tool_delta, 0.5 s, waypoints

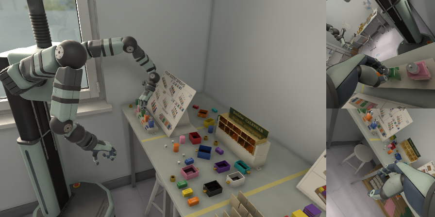R -231 608 703, 0 100 0, 82 1 57, 48, tips 13 9 105, 20 69 105, 6 70 105, -8 33 55. L -111 628 1220, -1 100 -1, 55 1 84, 12, tips 12 -28 104, 20 -54 106, 5 -50 105, -8 -35 50. Base. Camera 708, 1 46 89, 100 -2 0

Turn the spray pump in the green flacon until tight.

R501500500500500500501t500500500i500499500m500500500r500500500 L503503502500500458515t501508500i500494499m500491500r500501505 B500500500
